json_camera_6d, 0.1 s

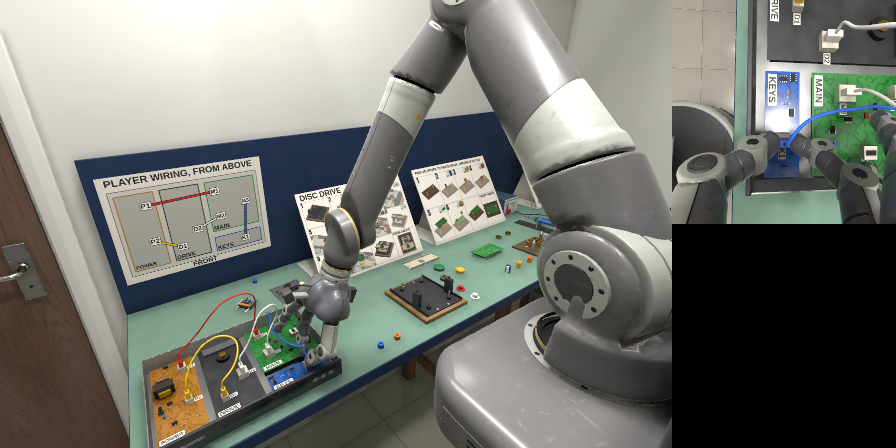R -57 265 689, -30 92 25, -49 -37 79, 7, tips 0 -16 175, 30 95 177, 0 15 178, -30 94 176. Base. Camera 1380, -5 -93 -37
{"arm": {"position": [-0.057, 0.265, 0.689], "rotation": [-0.821, -0.115, -0.560, -0.487, -0.370, 0.791], "gripper": 0.007, "thumb": [0.000, -0.016, 0.175], "index": [0.030, 0.095, 0.177], "middle": [0.000, 0.015, 0.178], "ring": [-0.030, 0.094, 0.176]}, "base": [0.000, 0.000, 0.000]}

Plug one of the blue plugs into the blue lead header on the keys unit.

{"arm": {"position": [-0.056, 0.268, 0.690], "rotation": [-0.821, -0.115, -0.559, -0.487, -0.372, 0.790], "gripper": 0.000, "thumb": [0.000, 0.004, 0.166], "index": [0.030, 0.094, 0.177], "middle": [0.000, -0.016, 0.162], "ring": [-0.030, 0.094, 0.176]}, "base": [0.000, 0.000, 0.000]}
